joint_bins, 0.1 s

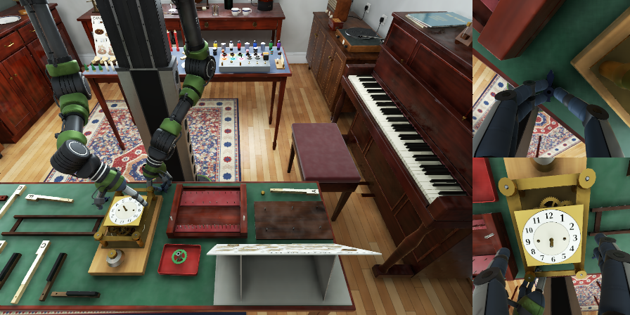R joints -21 8 83 38 -77 107, 485 8 942, 0 0 -100, 0 -100 0, 126, tips 0 -75 146, 12 74 147, -12 74 146. L joints -25 -19 89 26 -37 138, 319 82 816, -2 4 -100, 63 -78 -4, 8, tips 0 12 144, 12 -13 146, -12 -13 146. Torso joints 817. Base. Camera 980 401 1655, -71 0 -71, 1 100 -1

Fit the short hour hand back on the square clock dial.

128 128 131 128 125 130 255 128 128 128 128 128 128 128 128 128 128 128 128 128 128 128 0 128 128 128 128 128 128 128 128 128 128 128 128 128
